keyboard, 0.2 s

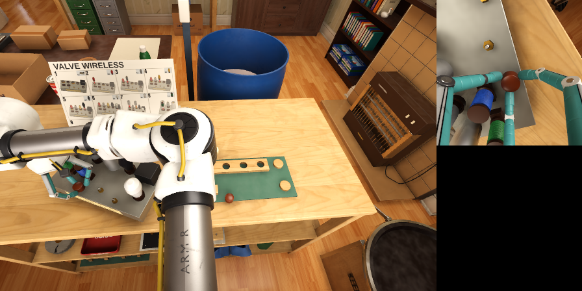R -410 602 283, -3 100 1, -90 -2 -43, 29, tips 0 -19 199, 19 11 200, -18 10 200. Base. Camera 674, 4 80 60, 100 -4 0

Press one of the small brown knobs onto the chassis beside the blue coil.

> r8 s1 z11 thumb 0 -9 0 index 7 4 0 middle -6 4 0
